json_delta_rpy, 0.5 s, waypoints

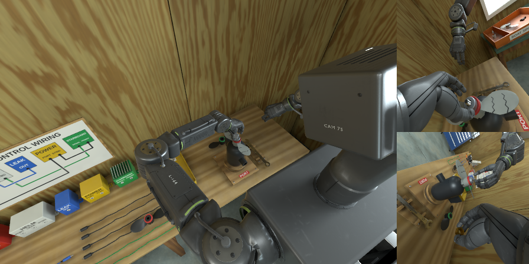R 495 -324 227, 44 0 -90, 16 98 8, 12, tips 13 27 104, 20 52 105, 6 52 105, -8 36 48, -18 35 44. L 466 -112 266, -7 -7 -99, -35 94 -5, 37, tips 13 -15 105, 18 -64 106, 3 -64 106, -11 -64 102, -23 -66 92. Base. Camera 32 244 976, 60 -23 -77, -47 -88 -10

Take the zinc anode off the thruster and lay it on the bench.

{"right": {"position": {"x": 0.2, "y": -0.1, "z": 0.0}, "rotation": {"roll": 0.1, "pitch": 0.0, "yaw": 0.0}, "grip": 0.00, "thumb": {"thumb_x": 0.0, "thumb_y": 9.1, "thumb_z": -2.0}, "index": {"index_x": 0.0, "index_y": -4.0, "index_z": -1.0}, "middle": {"middle_x": -1.0, "middle_y": -5.0, "middle_z": -2.0}, "ring": {"ring_x": 0.0, "ring_y": 0.1, "ring_z": -0.2}, "little": {"little_x": 0.0, "little_y": 0.0, "little_z": -1.0}}, "left": {"position": {"x": -0.3, "y": -0.4, "z": -19.4}, "rotation": {"roll": 0.0, "pitch": -0.1, "yaw": 0.0}, "grip": 0.46, "thumb": {"thumb_x": 0.1, "thumb_y": 0.2, "thumb_z": 0.0}, "middle": {"middle_x": 0.0, "middle_y": 0.6, "middle_z": 0.0}, "ring": {"ring_x": 0.0, "ring_y": -0.1, "ring_z": 0.0}, "little": {"little_x": 0.0, "little_y": 0.5, "little_z": 0.0}}, "base": {"forward": 0.0, "left": -0.1, "turn_left": 0.0}}
